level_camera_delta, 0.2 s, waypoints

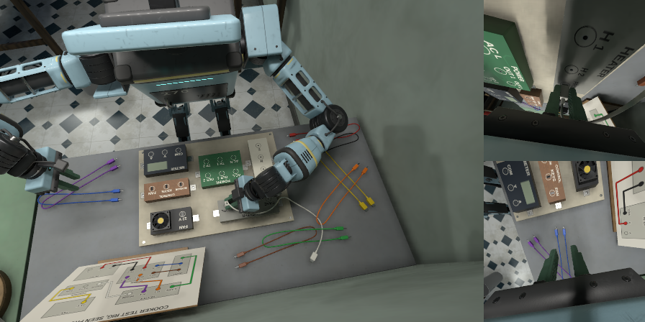R -485 707 245, 17 98 2, 16 -1 -99, 25. L -41 866 224, -61 79 -10, 16 0 -99, 16. Base. Camera 932, 0 91 40, 100 0 0

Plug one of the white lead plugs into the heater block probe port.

R500500499 L500517500500500500484 B500500500
